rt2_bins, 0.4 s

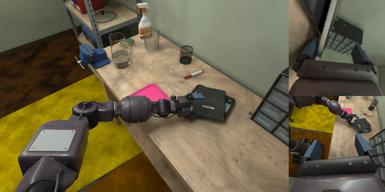R 609 -80 1296, -11 89 -45, 97 20 16, 94. L 783 358 953, 89 -44 -13, 20 13 97, 94. Camera 306 33 1632, 33 58 -74, 82 -56 -7

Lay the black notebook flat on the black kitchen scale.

0 128 128 128 128 128 128 0 129 123 117 164 121 124 1
